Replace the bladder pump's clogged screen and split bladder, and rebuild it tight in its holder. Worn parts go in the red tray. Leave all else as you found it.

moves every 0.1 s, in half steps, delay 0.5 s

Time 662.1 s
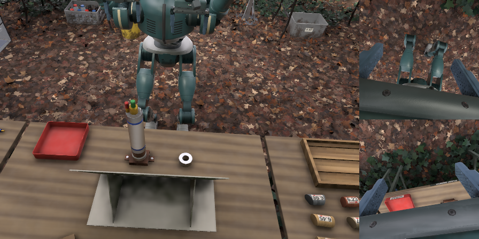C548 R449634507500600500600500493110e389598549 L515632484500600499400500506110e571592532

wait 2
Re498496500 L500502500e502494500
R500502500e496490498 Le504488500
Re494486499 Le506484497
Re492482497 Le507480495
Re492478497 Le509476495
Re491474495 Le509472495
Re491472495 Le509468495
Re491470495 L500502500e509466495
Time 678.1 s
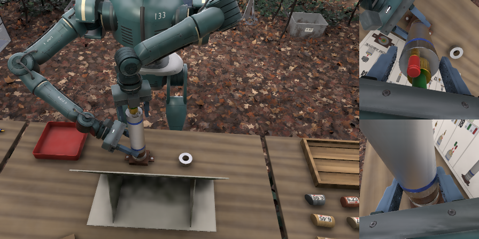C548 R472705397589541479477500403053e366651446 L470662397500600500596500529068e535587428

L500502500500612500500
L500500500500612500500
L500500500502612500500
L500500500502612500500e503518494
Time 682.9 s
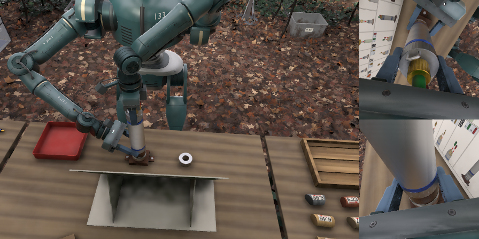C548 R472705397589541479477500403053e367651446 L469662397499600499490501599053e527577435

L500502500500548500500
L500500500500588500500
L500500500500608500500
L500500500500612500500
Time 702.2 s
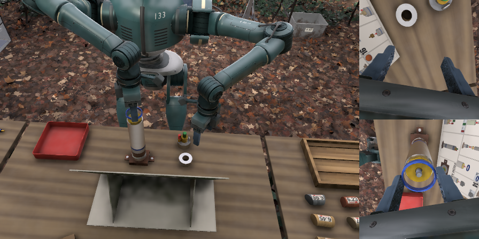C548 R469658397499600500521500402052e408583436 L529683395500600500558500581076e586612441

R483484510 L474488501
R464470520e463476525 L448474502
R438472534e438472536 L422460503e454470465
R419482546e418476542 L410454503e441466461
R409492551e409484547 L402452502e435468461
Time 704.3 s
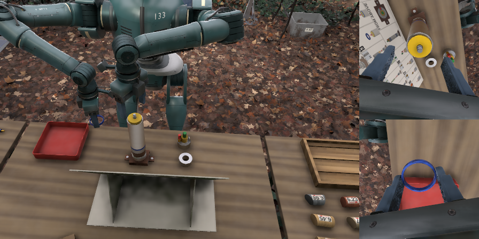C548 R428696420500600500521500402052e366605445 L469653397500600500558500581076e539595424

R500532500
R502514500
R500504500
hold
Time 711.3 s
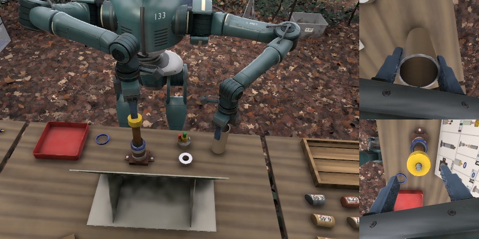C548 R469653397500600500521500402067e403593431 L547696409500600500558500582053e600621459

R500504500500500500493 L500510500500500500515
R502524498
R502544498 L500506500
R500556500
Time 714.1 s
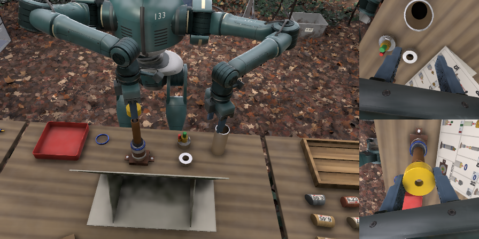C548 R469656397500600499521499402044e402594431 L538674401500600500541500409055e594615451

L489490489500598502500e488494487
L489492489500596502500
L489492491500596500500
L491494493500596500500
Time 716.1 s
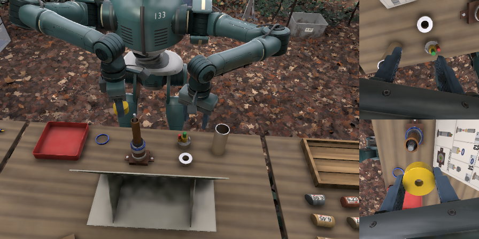C548 R457651393500600499516499401044e396593433 L517664395500600500414500551055e581612437

R424572475500510500500 L404476505498520500500
R441590481500510500500 L414480504498520500500
R458600487500510500500 L428482503500518502500
R475608493500508502500 L448486502500518502500e451488494
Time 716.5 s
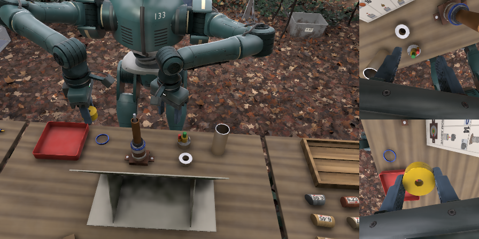C548 R434653386500600500509500400044e382596438 L495659396501600500422500563055e566607428

R487610493500508500500 L466492500500518500500
R494612497500510500500e506542485 L482496500500512500500
R498612498498510500500e510542485
R500610500498510500500
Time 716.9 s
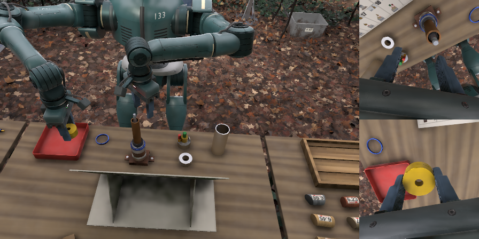C548 R419669382501600500501500400044e373603440 L476654397500600500433500574055e548605422

R502606500500510500500
R502594500500508500500
R500578500500506500500
R500554500
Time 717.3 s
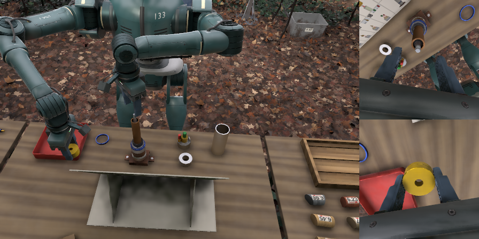C548 R416693381500600501494501400044e373614438 L469652398500600500441500581055e540603421

R500534500
R500516500498502500500
hold
R500502500
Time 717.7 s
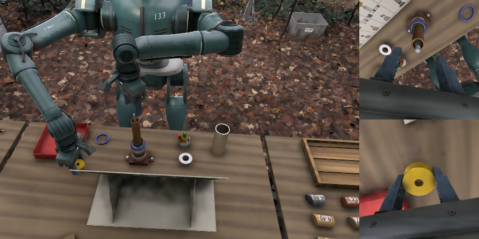C548 R416715381500600500488500401044e376625434 L469652398500600500441500580055e540603421

hold
R500502500500500500516 L500502498500500500468
L502518498500506500500
L502538496498514500500
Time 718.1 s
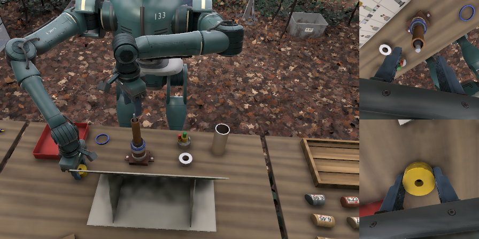C548 R416722381500600500487500401044e377630433 L469652398500600500441500580055e540603421

L502548498
L502548500
L500538500
R500496500500500500516 L500526500500500500477
R500480500 L500512500
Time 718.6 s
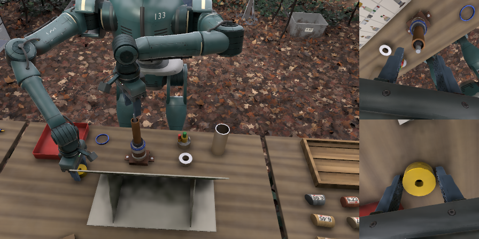C548 R416722381500600500486500401058e377630433 L469654397500600500442500581044e540604421

R500458500
R498438500
R494426499
R490426497
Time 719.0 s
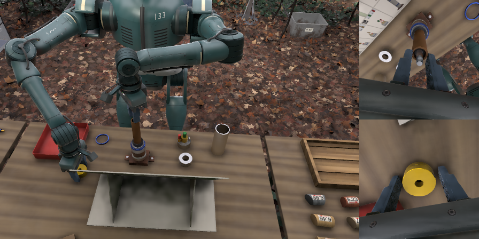C548 R416722381500600500486500401060e377630433 L470662397500600499446500584023e541609420

R485434496e487464512 L500500500
R485448496e489468511
R487460495
R492480499
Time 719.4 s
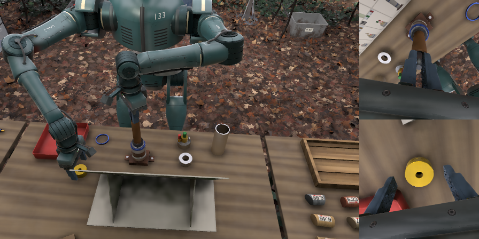C548 R416714381500600500486500401076e375625434 L469665397500600499446500584009e541610419

hold
R500500500
hold
L500500500500494500500
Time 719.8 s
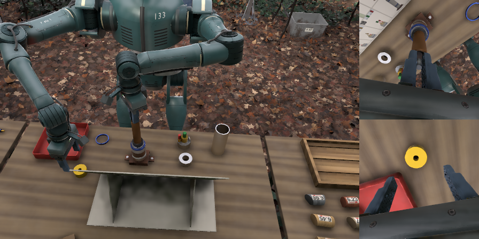C548 R413699380500600499486499401076e372618437 L469665397500600499446500584009e541610419

L500500500500456500500
L500500500500414500500
L500500500500394500500e498482504
L500500500500392500500
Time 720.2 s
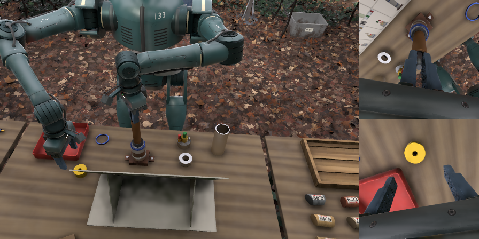C548 R412697380500600500486500401076e372616438 L469665397500600499446500584009e541609419

L500500500500390500500
L500500500500390500500
L500500500500392500500
L498500500500392500500e495480505
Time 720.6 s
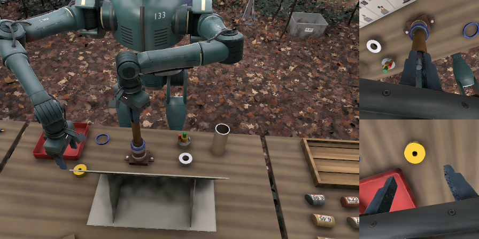C548 R412697380500600500486500401076e372616438 L469665397500600499416500554009e541609420

L498500500500390500500
L498500500500390500500
L500500498500390500500
L500500498500390500500e493478507
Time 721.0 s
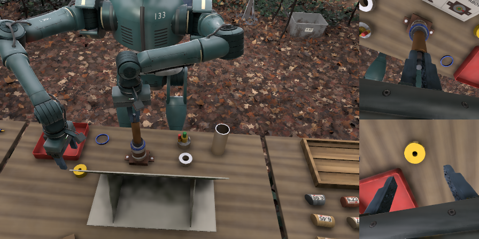C548 R412697380500600500486500401076e372616438 L470665397500600499401500486009e541605420

L500500500500392500500
L500500500500392500500
L500500500500390498500
L498500500500390498500
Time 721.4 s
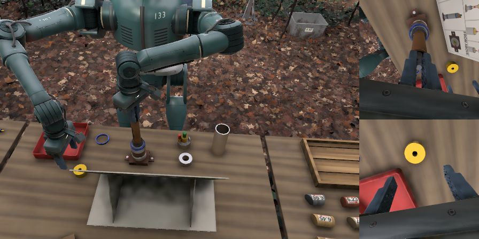C548 R412697380500600500486500401076e372616438 L470665397500600499442500419009e540602421

L500500500500392498500e487472512
L500500498500392500500
L500500500500390500500
L500498500500390498500
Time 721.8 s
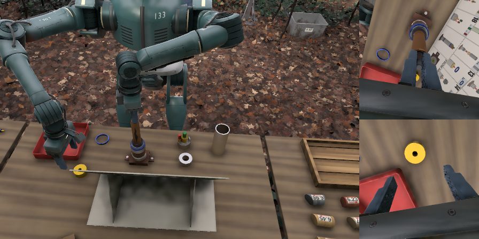C548 R412697380500600500486500401076e372616438 L470665397500600500528500404009e539597423

L500498500500390498500
L500498500500392498500
L500498500500392498500e480470517
L500498500500390498500
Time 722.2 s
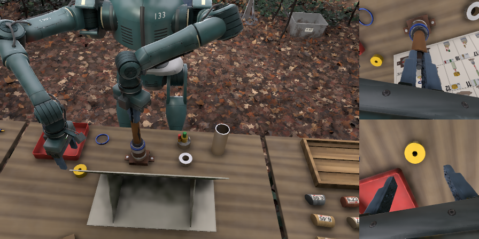C548 R412697380500600500486500401076e372616438 L470665397500600500589500454009e537592425

L500498498500390498500
L500498498500390498500
L500498500498392498500
L502498500498398498500
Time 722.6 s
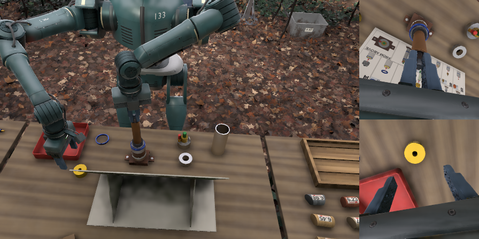C548 R412697380500600500486500401076e372616438 L469665397500600500594500533009e534587427

L502498500498436500500
L502498498500476500500
hold
L500498500
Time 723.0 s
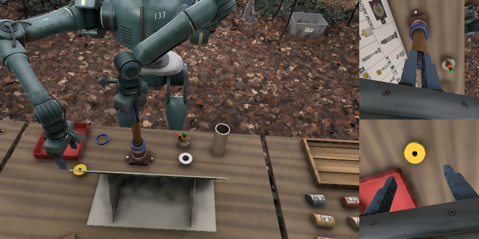C548 R412697380500600500486500401076e372616438 L469665397500600500540500591009e530582431

L500498500498502498514
hold
hold
L500500500500500500500
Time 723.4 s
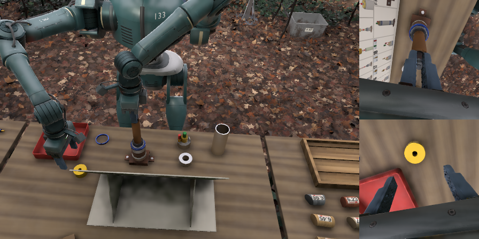C548 R412697380500600500486500401076e372616438 L469665397499600500502500600009e527578433

L500500502500508500500
L500500502500546500500
L500502500502588500500
L500502500502608500500e520524482
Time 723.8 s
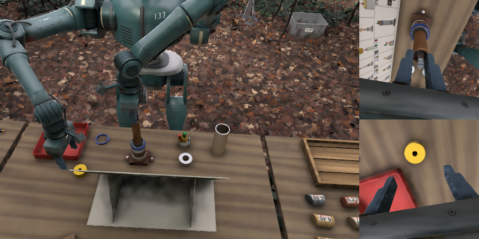C548 R412697380500600500486500401076e372616438 L469664397500600499503501600023e527578434

L500502500500612502500
L500500500500612502500
L500500500500612500500
L500500500500612500500
